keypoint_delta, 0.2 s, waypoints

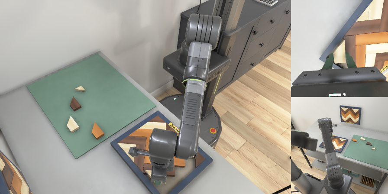R 47 787 330, 0 100 0, 11 0 99, 38. Base. Camera 855, 0 74 67, 100 0 0

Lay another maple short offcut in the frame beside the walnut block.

R498514500502500509498500491 B500500500
